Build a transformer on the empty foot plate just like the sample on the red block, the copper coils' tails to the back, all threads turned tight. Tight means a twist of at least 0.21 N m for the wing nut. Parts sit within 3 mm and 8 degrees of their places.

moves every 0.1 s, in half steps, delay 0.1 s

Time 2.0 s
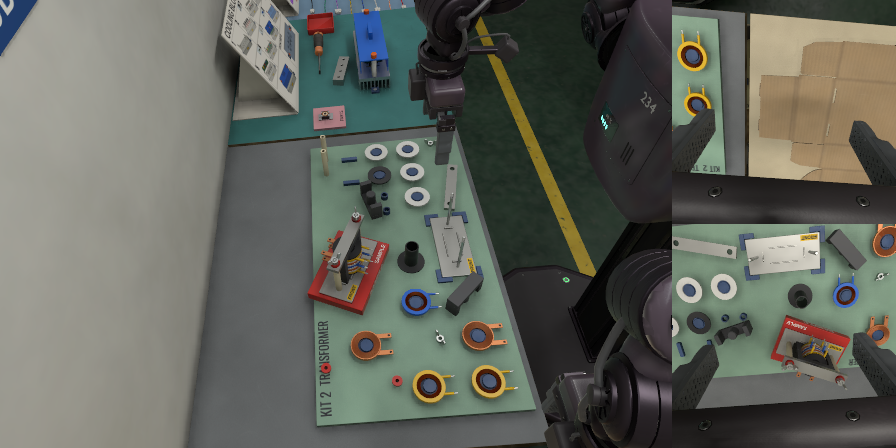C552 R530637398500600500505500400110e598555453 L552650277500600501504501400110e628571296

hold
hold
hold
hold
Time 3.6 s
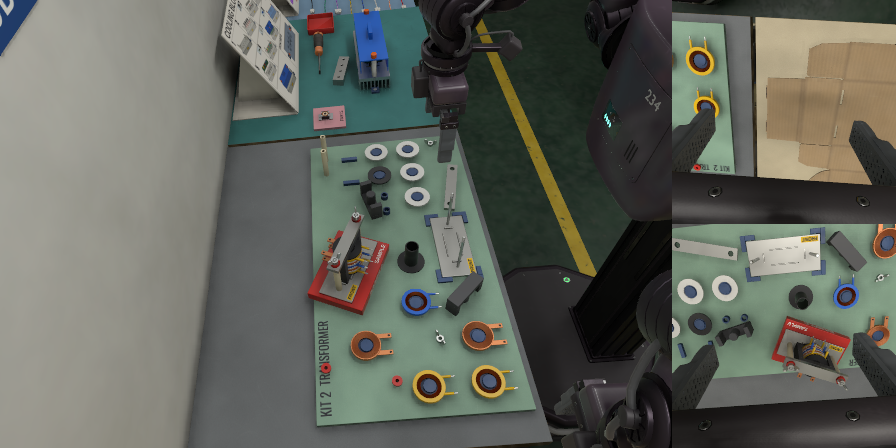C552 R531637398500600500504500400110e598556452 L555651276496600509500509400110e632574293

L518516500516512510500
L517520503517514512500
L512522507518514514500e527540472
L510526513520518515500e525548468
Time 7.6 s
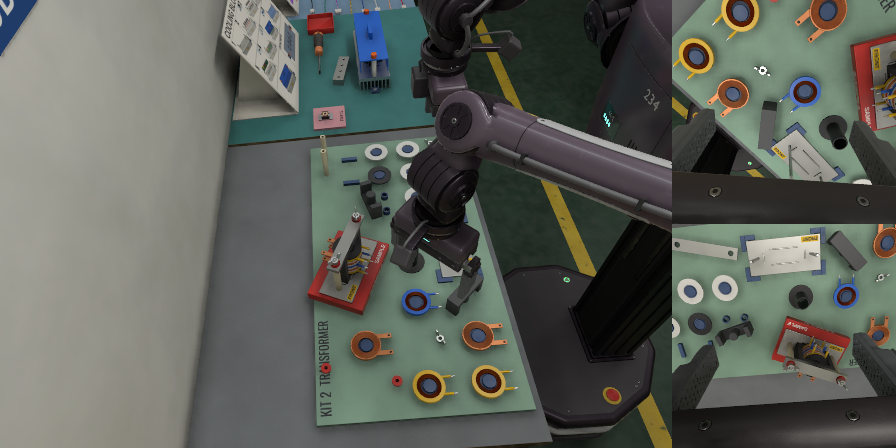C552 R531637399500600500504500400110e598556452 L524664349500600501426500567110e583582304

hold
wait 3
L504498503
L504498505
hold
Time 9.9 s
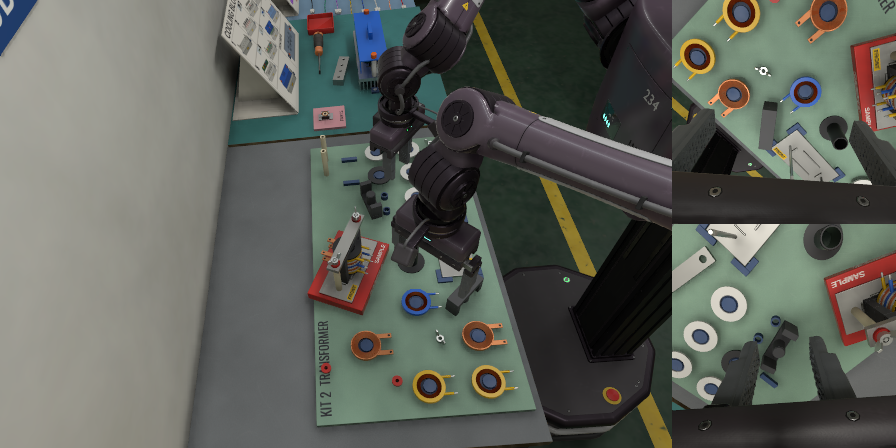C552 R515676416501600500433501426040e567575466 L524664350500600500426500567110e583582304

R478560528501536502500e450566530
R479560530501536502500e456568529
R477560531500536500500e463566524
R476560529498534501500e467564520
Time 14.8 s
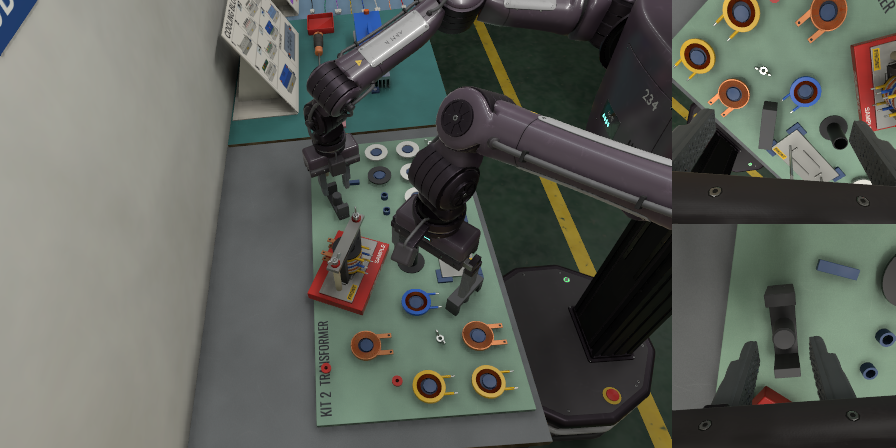C552 R483704431500600500593500537040e547617465 L524664350500600500426500567110e583582304

R504548503
R504554503
R504542503
R503524501
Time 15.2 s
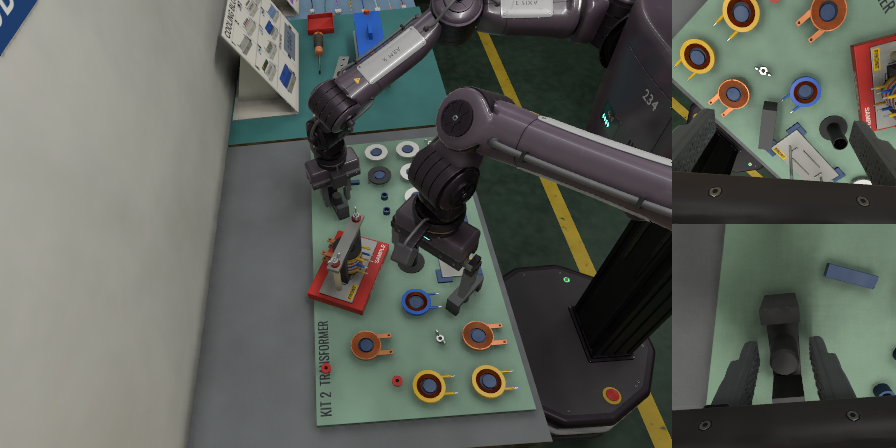C552 R483715431501600500593500537040e547623463 L524664350500600500426500567110e583582304

R504510500501498502500
hold
hold
hold
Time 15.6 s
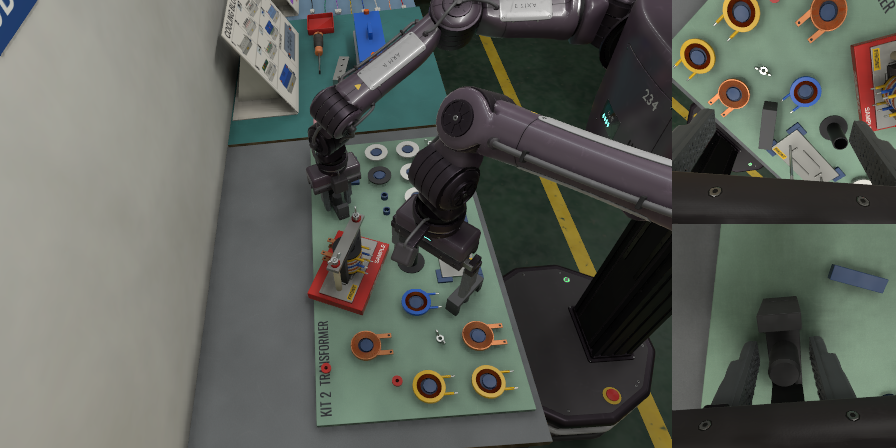C552 R483717431500600500593500538040e547623463 L524664350500600500426500567110e583582304

R504498503500500500476
hold
hold
hold
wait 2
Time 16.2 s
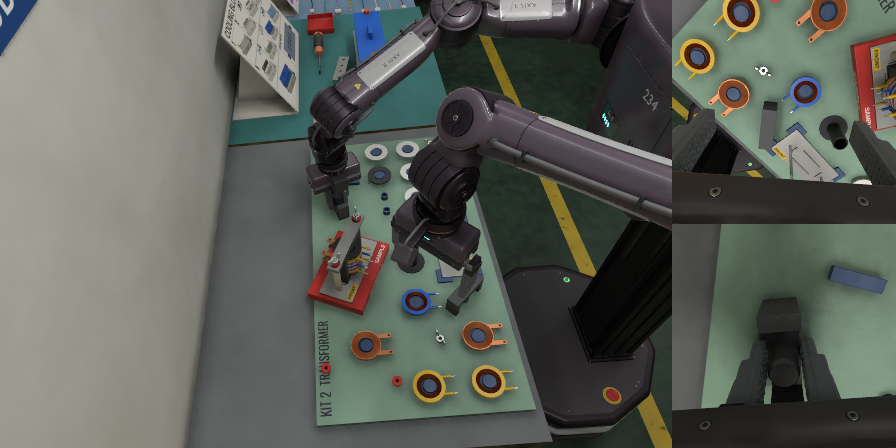C552 R483716431500600500593500538026e547623463 L524664350500600500426500567110e583582304

R503496501
R504484500
R508464498500502500500
R524444491500506500500e504464514
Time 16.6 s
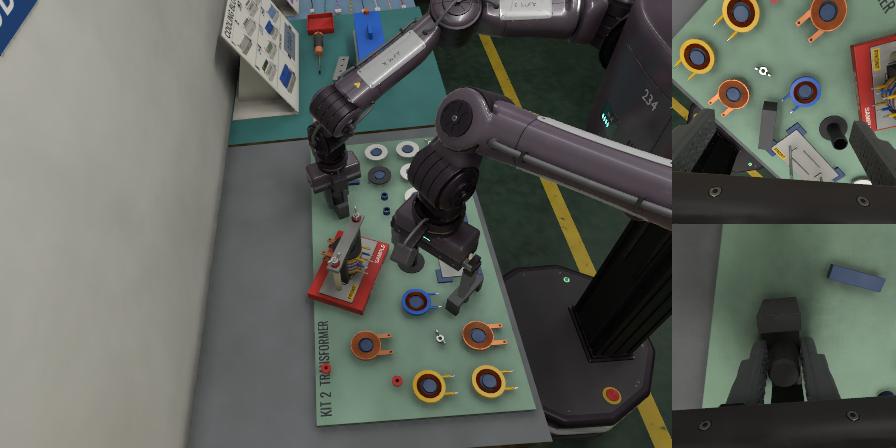C552 R483713431500600500593500537026e547621464 L524664350500600500426500567110e583582304

R543430480500510500500e508454527
R561430469500512500500e513446527
R573440463500512500500e515444522
R581450460499512498500e516448515
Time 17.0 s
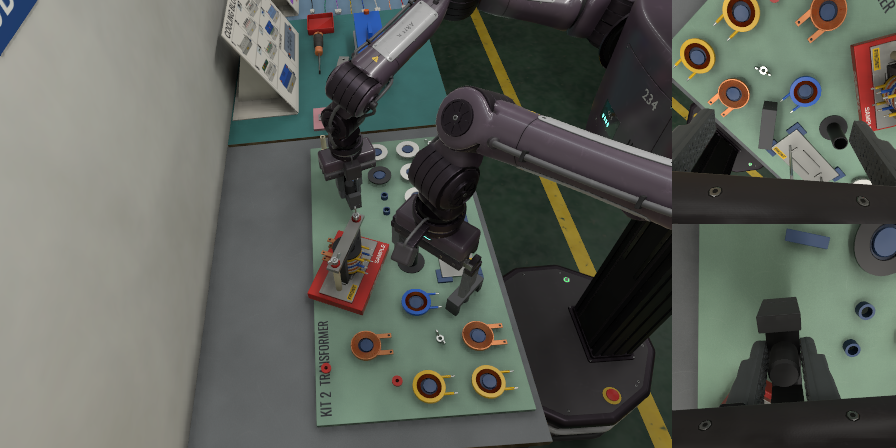C552 R495699424499600500596501529026e550609472 L524664350500600500426500567110e583582304

R582454457499512498500e517450508
R583458456499512498500e515458504
R585462455500512500500e514458498
R587466455500512500500e513466494
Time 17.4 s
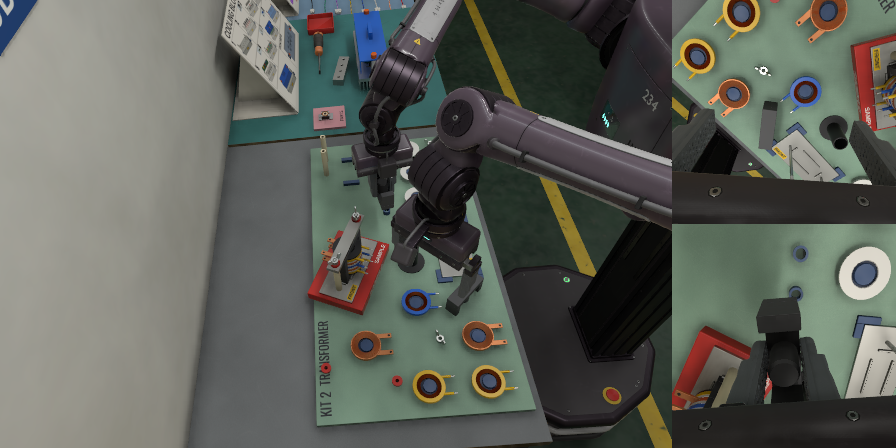C552 R513690415499600500598501520026e554598474 L524664350500600500426500567110e583582304

R587468455499512498500e513468490
R587472455499512498500e512468483
R589476454499510498500e507478481
R585486455500510500500e500494480
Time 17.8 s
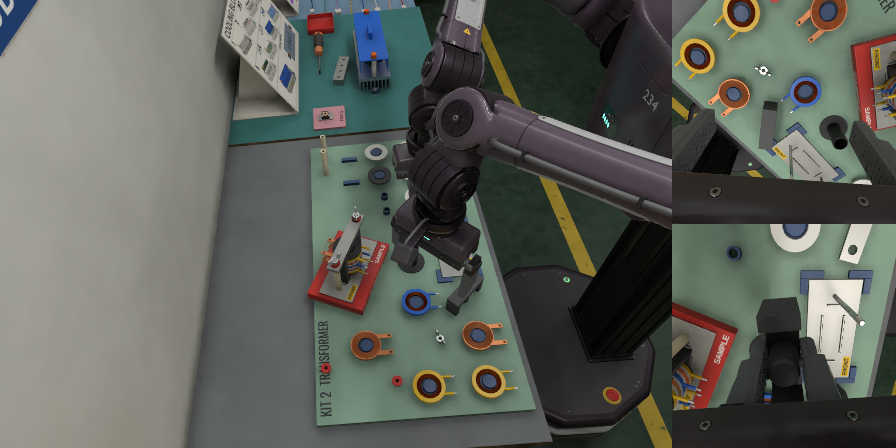C552 R533685405500600500599500511026e556592472 L524664350500600500426500567110e583582304

R578494459500510500500e493502477
R557510471499508498500e491508480
R533528485499506498500
R514554496
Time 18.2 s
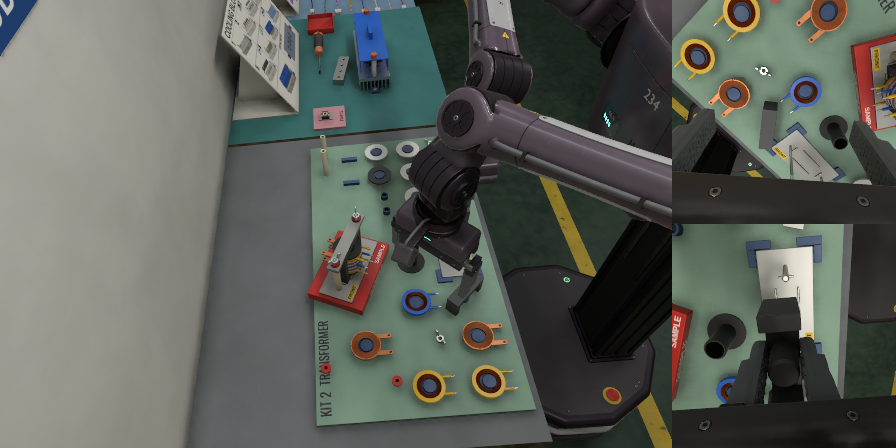C552 R545687398500600500600500505026e555593468 L524664349500600500426500567110e583582304

R504574500
R502584504
R503582501
R503560501
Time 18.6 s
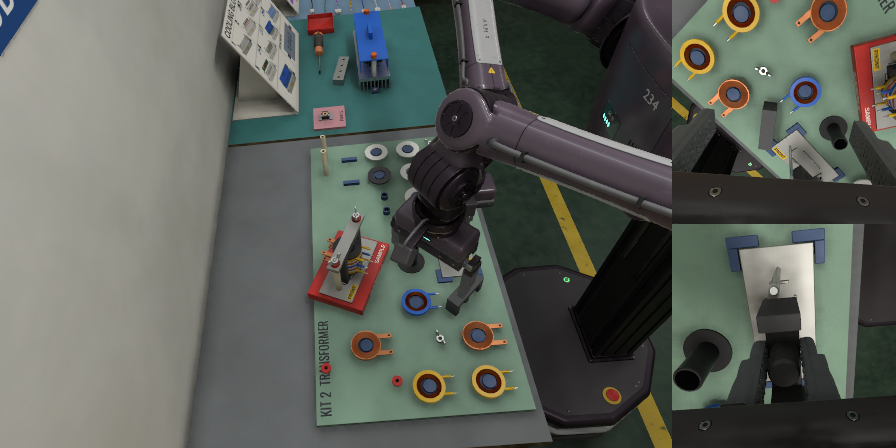C552 R545705398501600500600499505026e550604464 L524664350500600500426500567110e583582304

R504534503
R504516503
R501508502
R501502502
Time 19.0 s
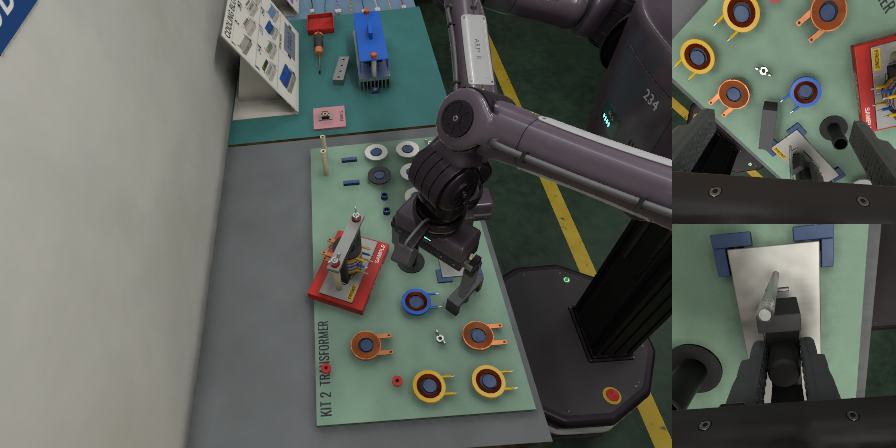C552 R545711398500600500600500505026e549607463 L524664350500600500426500567110e583582304

hold
hold
R501504502
R502508504
R502508504
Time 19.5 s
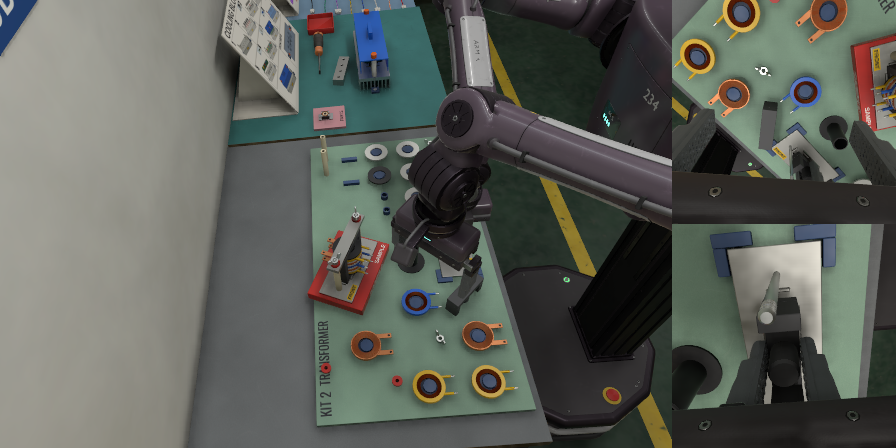C552 R545712398500600500600500505026e549608463 L524664350500600500426500567110e583582304

R501504502
R501502502
R501502502
R503504501
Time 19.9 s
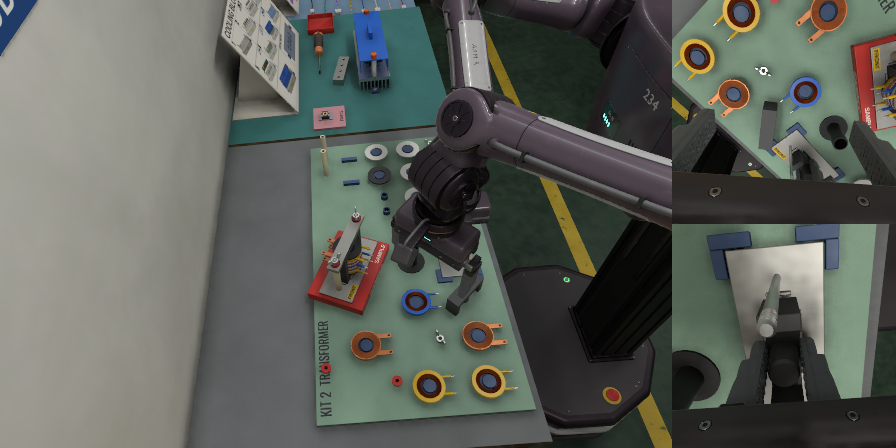C552 R545714398500600500600500505026e549609463 L524664350500600500426500567110e583582304

R503504501
R503502501
hold
hold
